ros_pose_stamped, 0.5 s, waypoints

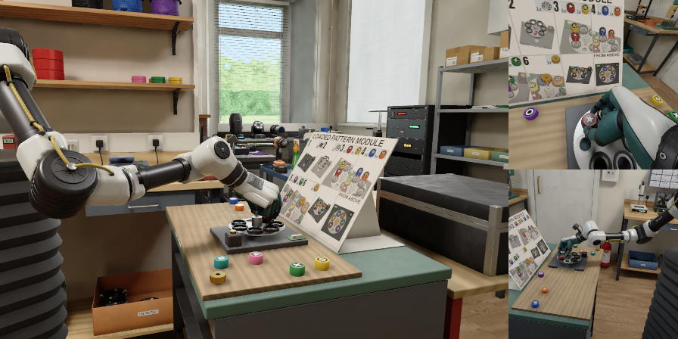R 499 -496 67, 45 25 -85, 48 -88 0, 15, tips 15 26 124, 15 66 125, 7 45 62, -10 43 56, -22 42 51. Base. Camera -216 -1092 317, 74 66 -14, 67 -74 1
pose: {position: {x: 0.4991, y: -0.4961, z: 0.0674}, orientation: {x: -0.933, y: -0.239, z: -0.261, w: 0.069}}
gripper: {position: 0.0146}
thumb: {thumb_x: 0.0147, thumb_y: 0.0260, thumb_z: 0.1238}
index: {index_x: 0.0148, index_y: 0.0661, index_z: 0.1252}
middle: {middle_x: 0.0068, middle_y: 0.0452, middle_z: 0.0624}
ring: {ring_x: -0.0104, ring_y: 0.0433, ring_z: 0.0555}
little: {little_x: -0.0219, little_y: 0.0415, little_z: 0.0509}
base: {forward: 0.0000, left: 0.0000, turn_left: 0.000}

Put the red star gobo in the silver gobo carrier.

pose: {position: {x: 0.4987, y: -0.4958, z: 0.0738}, orientation: {x: -0.933, y: -0.239, z: -0.261, w: 0.069}}
gripper: {position: 0.0165}
thumb: {thumb_x: 0.0147, thumb_y: 0.0239, thumb_z: 0.1239}
index: {index_x: 0.0148, index_y: 0.0685, index_z: 0.1253}
ring: {ring_x: -0.0106, ring_y: 0.0437, ring_z: 0.0552}
little: {little_x: -0.0214, little_y: 0.0415, little_z: 0.0509}
base: {forward: -0.0001, left: 0.0002, turn_left: 0.001}
